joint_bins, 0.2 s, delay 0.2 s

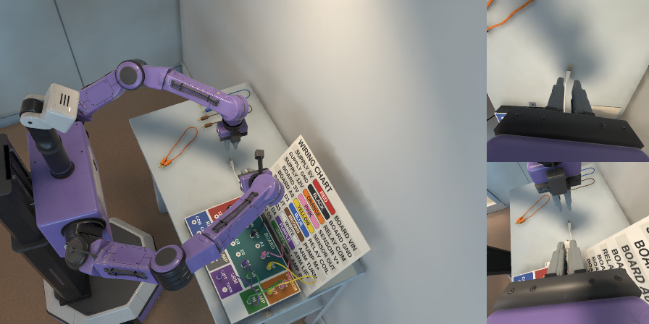R joints 124 37 58 74 3 -83 134, 588 -119 178, 0 71 -71, 100 0 0, 10. L joints 125 3 50 59 -10 -99 -20, 589 43 111, 0 0 -100, 100 0 0, 18. Torso joints 554. Base. Camera 256 -811 1454, 22 49 -84, 95 -32 6

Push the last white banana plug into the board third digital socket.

128 128 128 128 128 128 128 0 122 129 126 132 120 139 121 50 128 128 128 128
